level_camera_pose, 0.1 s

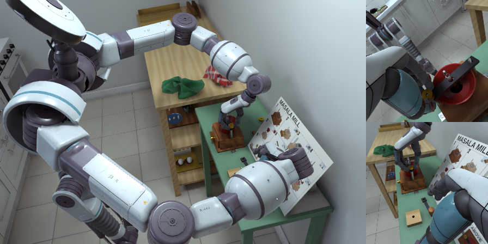R 178 919 827, -53 82 20, 36 0 93, 119, tips 21 -14 152, 30 130 154, 6 130 154. L 125 962 1130, 1 100 -2, 100 -1 -2, 17, tips 22 -39 153, 33 -77 154, 8 -75 154. Base. Camera 1111, -7 63 77, 99 11 0
R545730457447582520536500593119t500500500i500500500m500500500 L531740532501600498600499498017t500500500i500500500m500500500 B500500500

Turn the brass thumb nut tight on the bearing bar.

R544730457 L531740532500600500595500469002t498484496i499505498m501506497
